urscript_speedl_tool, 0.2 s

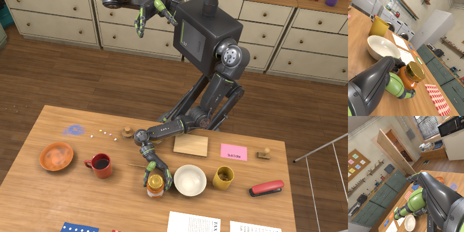R -12 553 785, 37 27 -89, -93 4 -38, 96, tips 15 -12 123, 21 106 124, 4 106 125, -13 107 122, -28 104 102. L 3 1068 434, -16 26 -95, -99 -1 16, 67, tips 15 -6 124, 21 -88 125, 4 -88 125, -12 -87 122, -28 -104 102. Camera 1126, 6 80 60, 100 -7 0

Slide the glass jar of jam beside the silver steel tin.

speedl(in_tool([0.000, 0.000, 0.000, 0.00, 0.00, 0.00]), a=5) # right
rq_move(0) # right
set_thumb([0.000, 0.000, 0.000]) # right
set_index([0.000, 0.000, 0.000]) # right
set_middle([0.000, 0.000, 0.000]) # right
set_ring([0.000, 0.000, 0.000]) # right
set_little([0.000, 0.000, 0.000]) # right
speedl(in_tool([0.000, -0.001, 0.000, 0.00, 0.00, 0.00]), a=5) # left
rq_move(126) # left
set_thumb([0.022, -0.233, -0.060]) # left
set_index([-0.002, 0.097, -0.013]) # left
set_middle([0.000, 0.040, -0.009]) # left
set_ring([0.000, 0.017, 0.000]) # left
set_little([0.000, 0.009, 0.005]) # left
